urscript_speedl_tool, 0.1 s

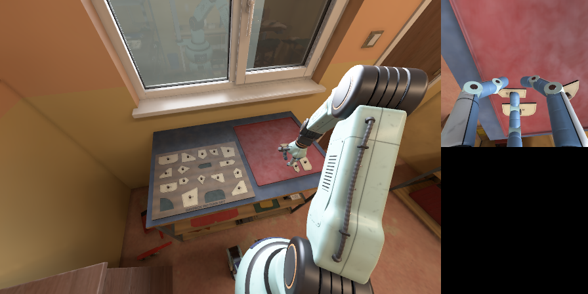R 384 691 449, -1 100 1, 44 -1 90, 26, tips 0 -21 146, 18 10 147, -18 11 146. Base. Head -13 52. Camera 754, 0 78 62, 100 0 0

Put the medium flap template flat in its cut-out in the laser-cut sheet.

speedl(in_tool([-0.204, 0.157, 0.006, 0.00, 0.00, 0.00]), a=5)
rq_move(208)
set_thumb([0.000, 0.000, 0.000])
set_index([0.000, 0.000, 0.000])
set_middle([0.000, 0.000, 0.000])
set_base([0.000, 0.000, 0.00])
set_head([0.00, 0.00])
